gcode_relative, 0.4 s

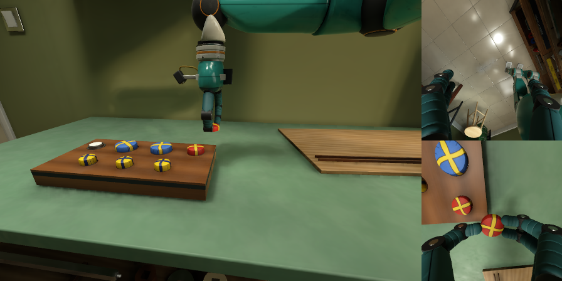R 474 -316 74, 0 -1 -100, 66 -75 0, 29, tips 0 -24 129, 12 23 130, -12 23 131. L 272 425 312, -1 1 -100, 12 -99 -1, 126, tips 0 75 145, 12 -74 147, -12 -74 147. Base. Head -40 21. Camera 171 -60 196, 72 -60 -36, -64 -77 0

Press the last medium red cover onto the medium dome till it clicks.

T1 G91 G1 X52.4 Y77.7 Z0.0 A0.0 B0.0 C0.0 S14.7
